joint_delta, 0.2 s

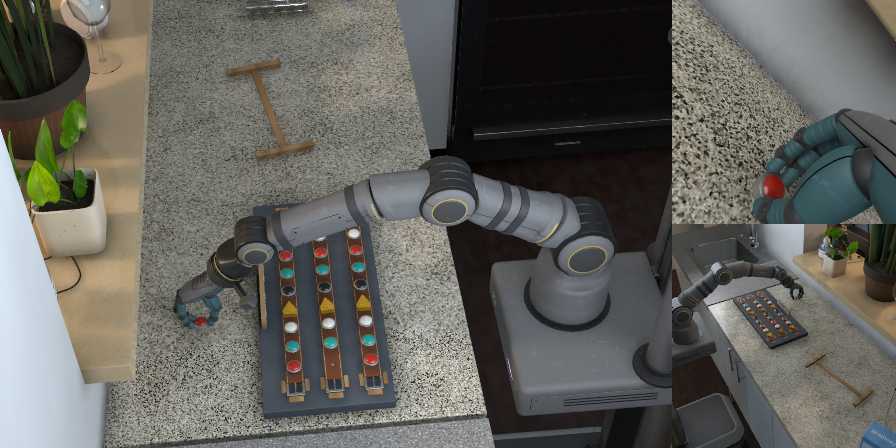R joints -2 53 -3 59 -3 32 8, 698 8 33, 1 0 -100, 100 -9 1, 18, tips 13 24 104, 20 54 105, 5 54 105. Torso joints 579. Base. Camera 512 1194 1481, -3 -69 -72, -100 7 -3

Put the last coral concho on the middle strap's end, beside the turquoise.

R524351559689511462418485t501512497i499494498m500494498 B500500500
